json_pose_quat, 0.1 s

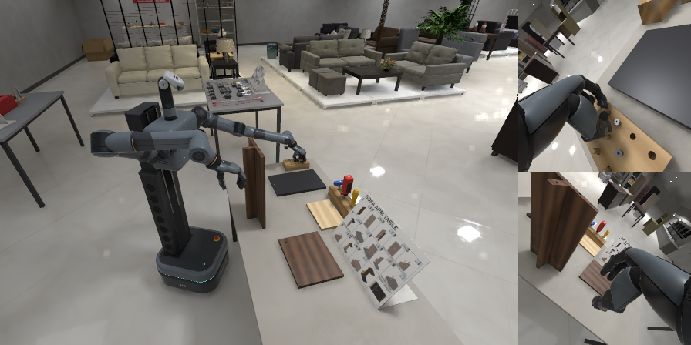R 497 -343 1157, 2 0 -100, 82 58 2, 45, tips 17 16 124, 26 78 124, 6 78 124, -15 78 121. L 694 523 774, -1 0 -100, -100 -8 1, 0, tips 18 -36 107, 25 -55 109, 6 -45 65, -13 -42 58. Base. Camera 831 -1157 1799, -21 80 -56, 97 25 -1
{"right": {"position": [0.497, -0.343, 1.157], "rotation": [0.010, 0.459, 0.888, 0.004], "gripper": 0.045, "thumb": [0.017, 0.016, 0.124], "index": [0.026, 0.078, 0.124], "middle": [0.006, 0.078, 0.124], "ring": [-0.015, 0.078, 0.121]}, "left": {"position": [0.694, 0.523, 0.774], "rotation": [0.001, 0.735, -0.678, -0.004], "gripper": 0.000, "thumb": [0.018, -0.036, 0.107], "index": [0.025, -0.055, 0.109], "middle": [0.006, -0.045, 0.065], "ring": [-0.013, -0.042, 0.058]}, "base": [0.000, 0.000, 0.000]}

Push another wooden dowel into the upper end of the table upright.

{"right": {"position": [0.496, -0.343, 1.157], "thumb": [0.017, 0.015, 0.124], "index": [0.027, 0.077, 0.124]}, "left": {"position": [0.694, 0.523, 0.783], "thumb": [0.018, -0.039, 0.106], "index": [0.025, -0.051, 0.107], "ring": [-0.013, -0.042, 0.059]}}
